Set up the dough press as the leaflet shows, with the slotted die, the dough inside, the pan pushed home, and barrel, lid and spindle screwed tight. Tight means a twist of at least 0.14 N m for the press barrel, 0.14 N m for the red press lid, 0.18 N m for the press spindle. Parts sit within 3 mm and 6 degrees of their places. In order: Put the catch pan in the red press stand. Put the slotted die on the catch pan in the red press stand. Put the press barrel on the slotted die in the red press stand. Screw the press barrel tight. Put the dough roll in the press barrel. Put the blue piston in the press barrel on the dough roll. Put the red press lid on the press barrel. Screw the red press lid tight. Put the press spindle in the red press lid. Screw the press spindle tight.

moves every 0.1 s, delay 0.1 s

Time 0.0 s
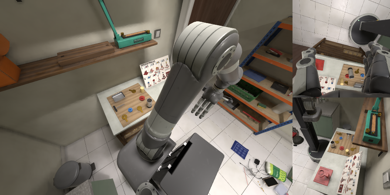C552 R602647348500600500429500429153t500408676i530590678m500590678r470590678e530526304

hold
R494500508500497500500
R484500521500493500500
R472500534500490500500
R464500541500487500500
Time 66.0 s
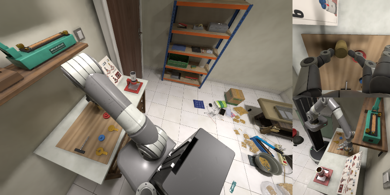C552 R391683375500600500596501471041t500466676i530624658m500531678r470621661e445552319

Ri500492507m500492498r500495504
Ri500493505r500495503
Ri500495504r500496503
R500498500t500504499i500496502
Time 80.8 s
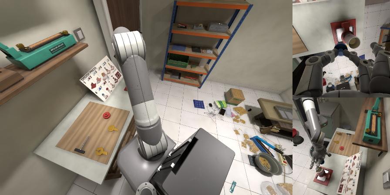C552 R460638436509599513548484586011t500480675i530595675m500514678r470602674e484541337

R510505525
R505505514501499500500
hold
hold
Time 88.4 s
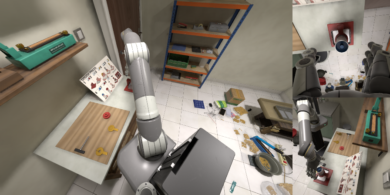C552 R463640446499600500543500590145t500414677i530582679m500582679r470583679e488554351

R473499455500487499500t500509499i500490499m500490499r500490499
R468505447500483500500t500507499i500490499m500490499r500490499
R467510445500479500500t500507500i500489500m500489500r500489500
R467513445499474500500t500507500i500488500m500488500r500488500
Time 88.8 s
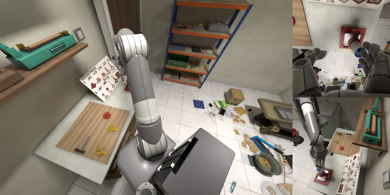C552 R451641428499600501523499597125t500423676i530571678m500571678r470571678e487544341

R467516446499469500500t500507500i500488500m500488500r500488500e501484478
R468518447499466499500t500508499i500488500m500488500r500488500e501488482
R469520447499463499500t500508499i500489500m500489500r500489500
R468522447499462500500t500509499i500495500m500495500r500495500
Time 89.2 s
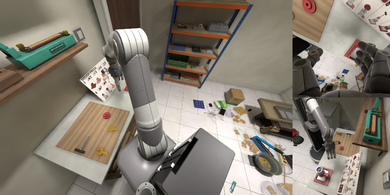C552 R435650401500600500467500594100t500432676i530555678m500556678r470555678e486535329

R468524448500462500500t500510500i500496500m500496500r500496500
R470526450500464500500t500511500
R471529451499467500500t500502500i500497500m500497500r500497500
R471532452499472500500t500511500i500492500m500492500r500492500
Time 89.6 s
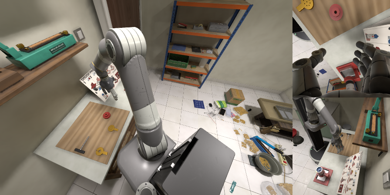C552 R423660381500600501425500567088t500442676i530552678m500552678r470552678e483534325

R472535454500476500500t500504500i500499500m500499500r500499500
R475537458500481501500t500502500
R479536465499486501500t500501500i500504500r500504500
R485530475500491500500m500502500
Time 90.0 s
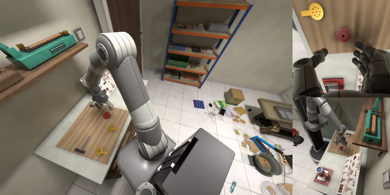C552 R411678359500600500406500535081t500446676i530550678m500550678r470550678e473539328

R491522485500494500500t500501500
R496513492500497501500
R499505498500499501500
hold
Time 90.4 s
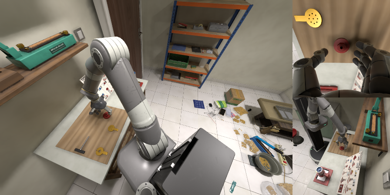C552 R408684355500600500404500529082t500446676i530551678m500551678r470551678e469542329

R500500500
hold
R501505500
R501514500
R501521500
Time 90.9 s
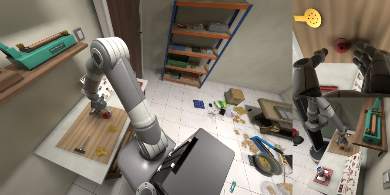C552 R408685355500600500404500529082t500446676i530551678m500551678r470551678e468542329

R501523500
R501520500
R500514500e496509509
R500508500e499505506
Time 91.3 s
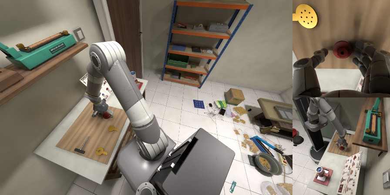C552 R409695355500600500404500529082t500446676i530551678m500551678r470551678e464548334

Re499502502
hold
R500500500
hold
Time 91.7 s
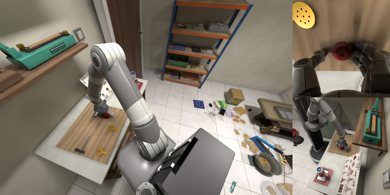C552 R409697355500600500404500529082t500446676i530551678m500551678r470551678e464548334

Rt500508500i500492500m500492500r500492500
Rt500512500i500488500m500488500r500488500
Rt500512500i500488500m500488500r500488500
Rt500512500i500488500m500499500r500488500
Rt500512500i500489500m500503500r500489500
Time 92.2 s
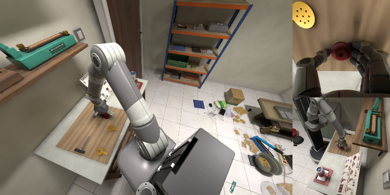C552 R409697355500600500404500529062t500457676i530539678m500542678r470539678e464548334

Rt500504499i500499499m500496499r500499499
Rt500506498i500500499m500489499r500500499
Rt500509497i500499499m500485498r500499499
hold
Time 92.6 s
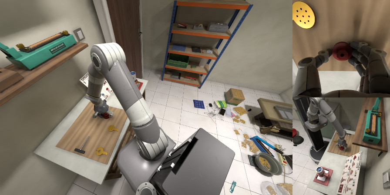C552 R409697355500600500404500529060t500460676i530536677m500544678r470536677e464548334

Rt500513497i500494499m500484498r500494499
hold
hold
Rt500514498i500497500m500482498
R500496500t500514497
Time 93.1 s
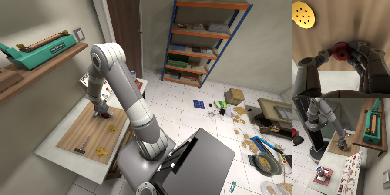C552 R409697355500600500404500530060t500461675i530532677m500544678r470532677e464548334

R500489500
R504483507500498500500
R511480518500495500500
R518476530500491500500
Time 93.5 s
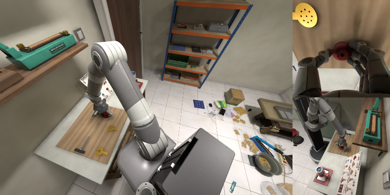C552 R410692357500600500404500527059t500461675i530532677m500544679r470531677e469545334

R524471540499487500500
R527467545499484500500
R528466547500480500500
R527467547500476499500
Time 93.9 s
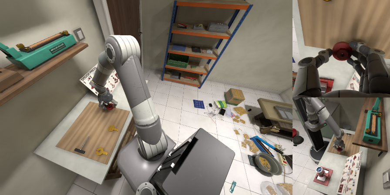C552 R419680372500600500400500510059t500461675i530532677m500544679r470531677e480542336

R528468547500472499500
R528469547500469500500
R527470546500467500500
R527471545500467499500
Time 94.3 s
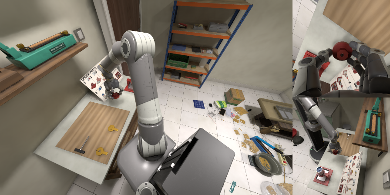C552 R431666393499600500405499468059t500461675i530532677m500544679r470531677e493541339

R527472545500467499500
R527472547500468500500
R529473549500470500500
R530476550501473500500
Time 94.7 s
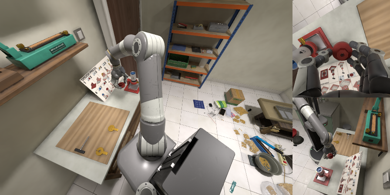C552 R443653414500600499433499426059t500461675i530532677m500544679r470531677e501544344

R530479551501477499500
R530483551501481499500
R528491548500485500500
R524498540500489500500e502528523
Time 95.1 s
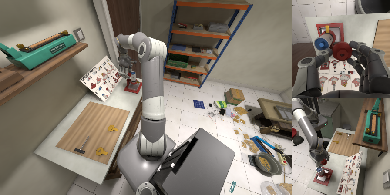C552 R458643439500600500466500406059t500461675i530532677m500544679r470531677e505556355

R516505528501493499500
R509507516501496499500
R503504506
hold
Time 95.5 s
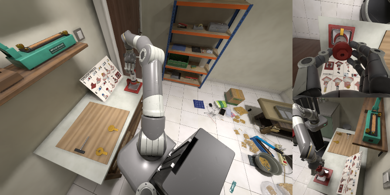C552 R465644450500600499475499403059t500461675i530532677m500544679r470531677e505563361

R500500500501500500500
R499499500
R499501500
R499507500499500501500
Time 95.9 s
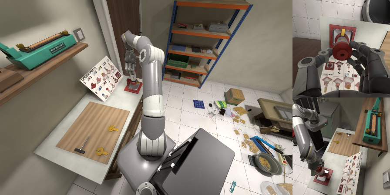C552 R465645450500600500476500403059t500461675i530532677m500544679r470531677e505563361

R500512500498500501500
R500511500
R500507500
R500503499
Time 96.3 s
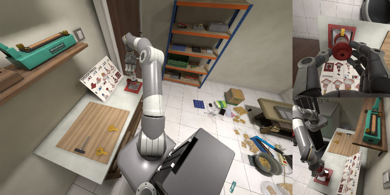C552 R465649450499600498476498403059t500461675i530532677m500544679r470531677e505565362

hold
hold
R500501500500514500500
R501501500500528500500
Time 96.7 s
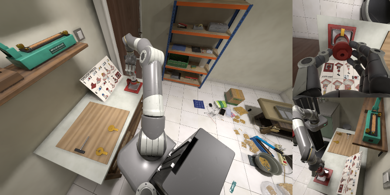C552 R465649450499600498468498405059t500461675i530532677m500544679r470531677e505565362

R501501499500538500500e489491494
R501501499500545500500i500496499m500482496r500499500e484488491
R500501499501549500500
R500501499501549500500
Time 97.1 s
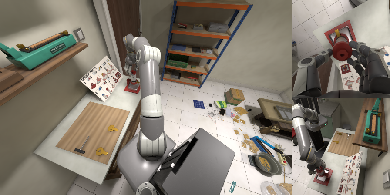C552 R465649450498600499416498445059t500461675i530531677m500543679r470531677e500561359

R500501499500548500500
R500501499500548500500
R500501498500548500500
R500500498500548500500
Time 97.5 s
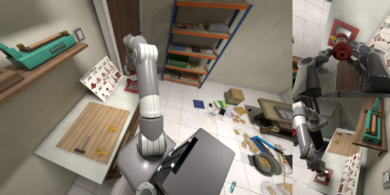C552 R465650449498600501401498516059t500461675i530531677m500543678r470531677e496558357

R499501499500548500500
R499501499500549500500
R499500499500550500500
R498500499500550500500
